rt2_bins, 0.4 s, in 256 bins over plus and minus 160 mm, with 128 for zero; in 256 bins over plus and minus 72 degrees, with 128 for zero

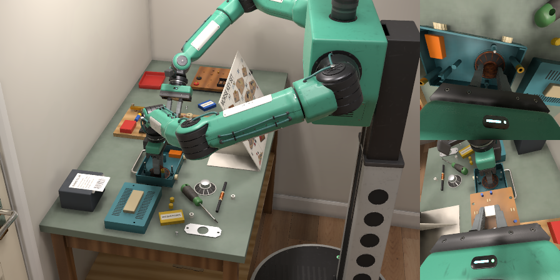R 597 -162 131, 7 70 -71, 99 -11 0, 23. L 622 11 34, 0 0 -100, 11 99 0, 31. Base. Camera 278 1639 1245, 8 -83 -55, -99 -10 0

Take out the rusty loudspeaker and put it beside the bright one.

0 128 128 128 128 128 128 255 128 128 138 128 128 128 206 128 128 128
